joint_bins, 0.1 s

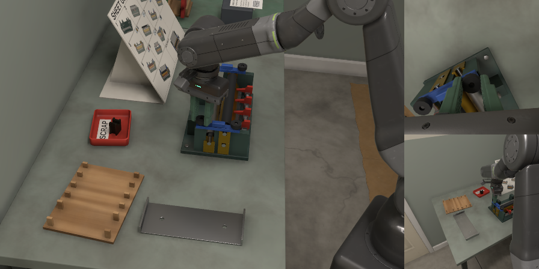R joints -13 37 79 0 64 -83, 587 53 113, 0 0 -100, 99 10 0, 25. Torso joints 438. Base. Camera 2 912 901, 44 -64 -63, -80 -59 5

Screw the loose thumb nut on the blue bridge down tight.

128 127 129 127 126 174 34 128 128 128 128
